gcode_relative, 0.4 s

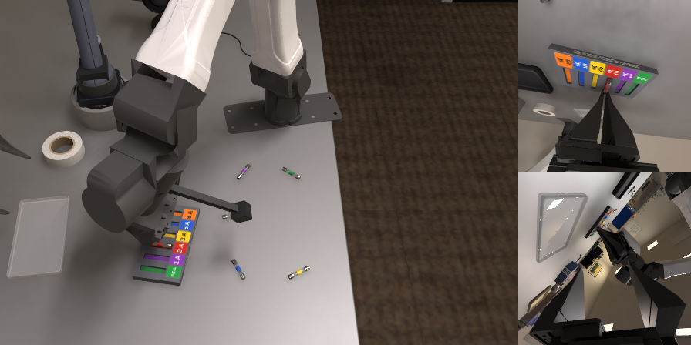R 221 -106 950, 41 87 -25, -67 48 57, 75. L 292 59 875, -15 -43 -89, 95 -30 -1, 5. Camera 712 129 1513, -62 12 -78, 19 98 1

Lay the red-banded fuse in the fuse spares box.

T2 G91 G1 X-0.5 Y0.3 Z-0.6 A0.0 B0.0 C0.0 S20.2
